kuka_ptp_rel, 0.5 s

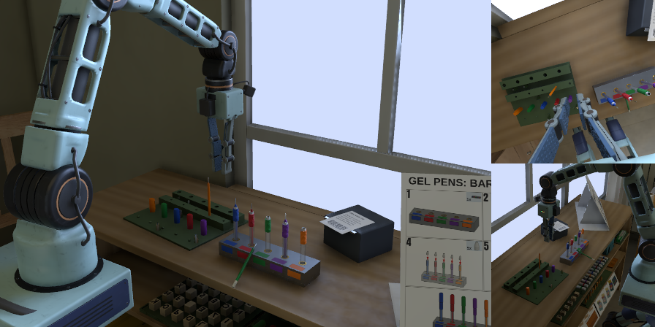R joints -6 20 -8 99 3 61 5, 507 -6 184, 0 0 -100, -14 -99 0, 18. Torso joints 283. Camera -509 -759 644, 78 52 -34, 56 -83 -1

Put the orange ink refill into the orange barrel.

PTP_REL {A1 -4.56, A2 3.98, A3 1.27, A4 -2.88, A5 -0.17, A6 -0.99, A7 6.56}
